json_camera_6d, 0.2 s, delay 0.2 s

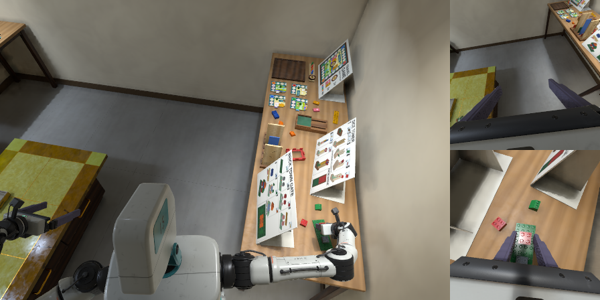R 503 389 1400, -4 18 98, 100 -5 5, 46. L -612 220 1011, 16 -8 98, 97 17 -14, 128. Base. Camera 1391, 0 -61 -80
{"right": {"position": [0.503, 0.389, 1.400], "rotation": [-0.063, -0.983, 0.173, 0.997, -0.055, 0.053], "gripper": 0.046}, "left": {"position": [-0.612, 0.220, 1.011], "rotation": [0.158, -0.981, -0.108, 0.974, 0.173, -0.144], "gripper": 0.128}, "base": [0.000, 0.000, 0.000]}

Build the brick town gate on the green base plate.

{"right": {"position": [0.504, 0.379, 1.381], "rotation": [-0.036, -0.982, 0.188, 0.999, -0.030, 0.035], "gripper": 0.050}, "left": {"position": [-0.612, 0.220, 1.011], "rotation": [0.158, -0.981, -0.108, 0.974, 0.173, -0.144], "gripper": 0.128}, "base": [0.000, 0.000, 0.000]}
